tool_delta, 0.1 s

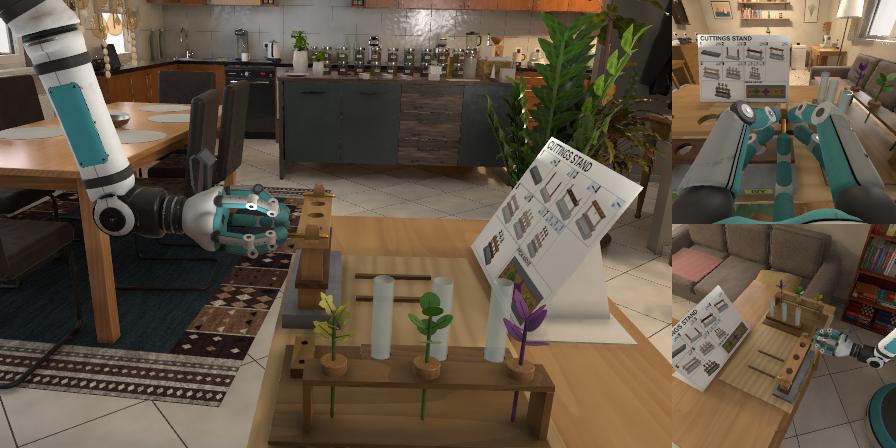R -84 292 858, 100 6 -3, -7 81 -59, 23, tips 0 -20 147, 19 -6 146, 12 16 147, -11 15 147, -19 -6 147. Base. Camera 475, 1 32 95, 100 -2 0

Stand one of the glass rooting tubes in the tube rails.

R500499506500500500499t500500500i500500500m500500499r500500499l500500500 B500500500
